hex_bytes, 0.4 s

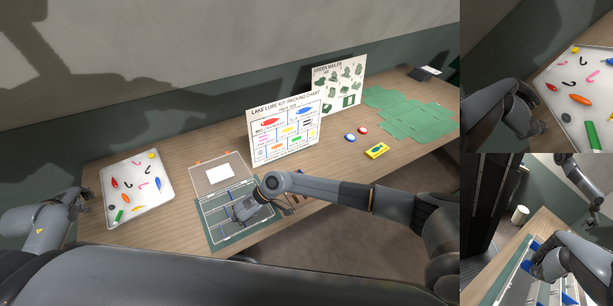R 51 664 162, -5 100 -6, -91 -7 -42, 0, tips 17 39 123, 24 52 125, 6 52 124, -13 42 57. L -545 631 218, -2 100 4, 40 4 -91, 34, tips 17 -21 123, 26 -72 124, 6 -72 124, -13 -40 66. Base. Head 6 54. Camera 729, 0 81 58, 100 0 0

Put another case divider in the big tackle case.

7F77EE917800800800FFF800800800800800800800800800800800800800800800800800800A4D800800800800800800800800800800800800800800800800800
